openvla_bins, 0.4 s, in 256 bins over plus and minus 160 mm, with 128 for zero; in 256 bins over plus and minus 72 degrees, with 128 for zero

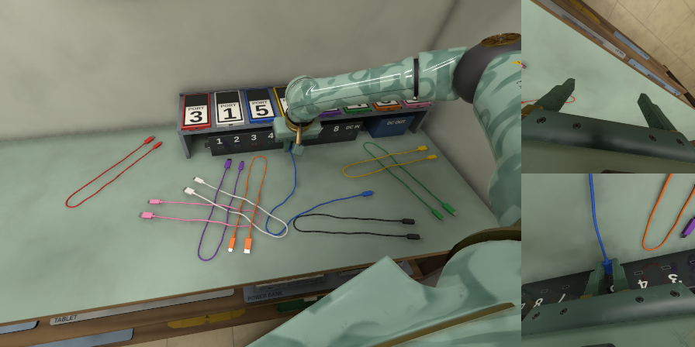R 86 -76 701, -4 40 92, -99 11 -9, 15. L -490 186 342, -13 42 90, -88 37 -30, 110. Base. Head -29 52. Camera 1369, 0 -62 -78

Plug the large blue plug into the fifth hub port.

125 117 138 130 127 128 0 128 128 128 128 128 128 255 128 128 128 128 128
